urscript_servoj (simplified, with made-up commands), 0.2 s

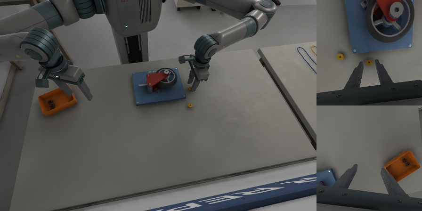R joints 92 69 -73 126 102 -105 -86, 451 -372 930, 0 0 -100, -59 -81 0, 80. L joints 90 38 -90 118 90 -90 -19, 520 147 817, 0 0 -100, -99 16 0, 40. Torso joints 562. Base. Camera 896 -216 1508, -42 20 -88, 38 92 2
right: servoj([1.6113, 1.2129, -1.2664, 2.1971, 1.7837, -1.8320, -1.4971])
right: rq_move(95)
left: servoj([1.5698, 0.6568, -1.5715, 2.0631, 1.5684, -1.5653, -0.3276])
left: rq_move(175)
set_torso([0.562])
set_base([0.000, 0.000, 0.0000])

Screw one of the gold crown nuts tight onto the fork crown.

left: servoj([1.5468, 0.6565, -1.5834, 2.0637, 1.5399, -1.5511, -0.3264])
set_base([0.000, 0.000, -0.0003])
